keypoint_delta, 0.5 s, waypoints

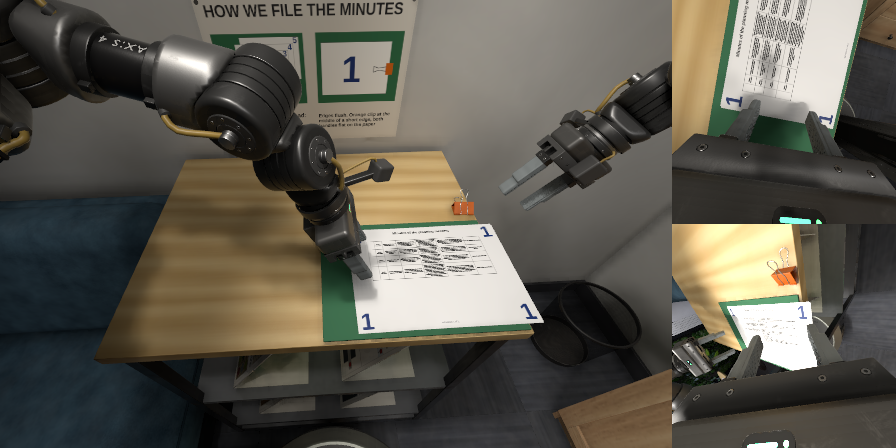R 327 362 394, -58 81 -5, 81 58 5, 62. L 41 394 289, 42 91 3, 6 0 -100, 64. Base. Head 2 48. Camera 466, 0 74 67, 100 0 0

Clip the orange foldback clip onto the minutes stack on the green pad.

R396486555604585509634504511 L500500500500500500500500500 B500500500
